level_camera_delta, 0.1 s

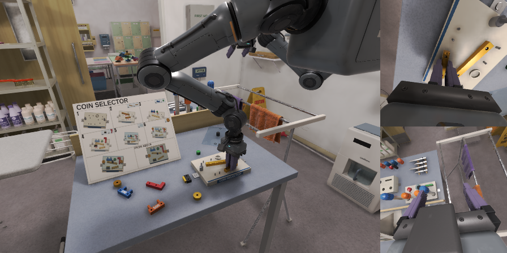R 259 128 1164, -28 72 64, 92 0 39, 94. L 162 511 651, 0 100 0, -62 0 78, 13. Base. Camera 547, -1 45 90, 100 2 0

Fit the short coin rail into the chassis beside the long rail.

R500500500 L500502500500500500511 B500500500
